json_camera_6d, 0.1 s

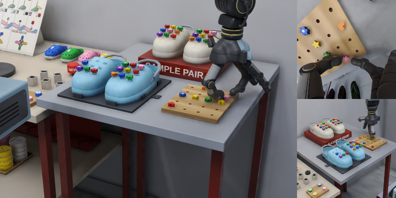R 228 -10 1330, -1 92 40, 89 -17 42, 24, tips 0 -25 158, 30 125 157, 0 22 160, -30 124 157. Camera 1386, 1 -92 -40
{"arm": {"position": [0.228, -0.010, 1.330], "rotation": [-0.454, -0.363, 0.814, 0.891, -0.174, 0.419], "gripper": 0.024, "thumb": [0.000, -0.025, 0.158], "index": [0.030, 0.125, 0.157], "middle": [0.000, 0.022, 0.160], "ring": [-0.030, 0.124, 0.157]}}

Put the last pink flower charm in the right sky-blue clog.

{"arm": {"position": [0.228, -0.009, 1.330], "rotation": [-0.454, -0.363, 0.814, 0.891, -0.174, 0.419], "gripper": 0.022, "thumb": [0.000, -0.024, 0.158], "index": [0.030, 0.124, 0.157], "middle": [0.000, 0.020, 0.160], "ring": [-0.030, 0.124, 0.157]}}
